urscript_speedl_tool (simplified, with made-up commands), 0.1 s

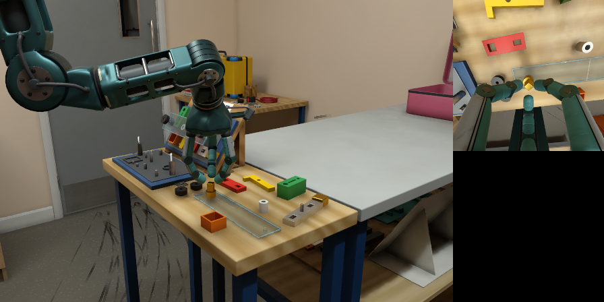R -37 285 766, 0 100 0, -6 0 -100, 22, tips 0 -20 152, 16 10 152, -17 10 152. Base. Camera 1192, 0 29 96, 100 1 0

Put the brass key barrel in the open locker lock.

speedl(in_tool([-0.001, 0.000, 0.050, 0.00, 0.00, 0.00]), a=5)
rq_move(216)
set_thumb([0.000, 0.000, 0.000])
set_index([0.000, 0.000, 0.000])
set_middle([0.000, 0.000, 0.000])
set_base([0.000, 0.000, 0.00])
